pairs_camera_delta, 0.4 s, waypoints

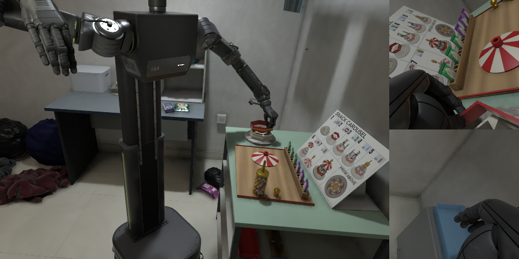R -255 -128 488, -5 89 46, 65 37 -66, 81, tips 13 -10 103, 18 89 104, 3 90 105, -11 90 102, -24 88 86. L 416 -15 1431, 0 93 38, -49 -33 81, 0, tips 12 -35 104, 20 -44 105, 4 -45 104, -8 -36 47, -18 -35 42. Base. Camera 720, 5 -89 -45

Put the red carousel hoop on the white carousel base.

R: position x=+0 y=+0 z=+0 | L: position x=+0 y=+14 z=+6 rotation rx=+0.8 ry=-0.9 rz=-0.3 thumb thumb_x=+4 thumb_y=-32 thumb_z=-19 index index_x=-4 index_y=+17 index_z=-9 middle middle_x=+0 middle_y=+16 middle_z=-9 ring ring_x=+0 ring_y=+0 ring_z=+0 little little_x=+0 little_y=+0 little_z=+0 | base forward=+0 left=+0 turn_left=+0.0
